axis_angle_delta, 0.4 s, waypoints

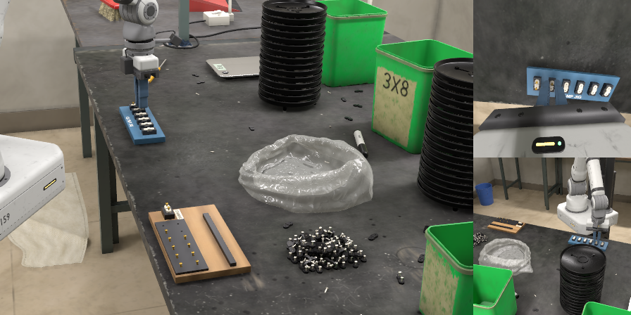R 235 427 805, 0 -1 -100, 73 -68 1, 9. Camera 919 -1003 1385, -27 87 -42, 95 31 3

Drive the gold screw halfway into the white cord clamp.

position: 0.0 0.0 0.0; rotation: 0.04 0.05 1.00 7.9; gripper: 0.0
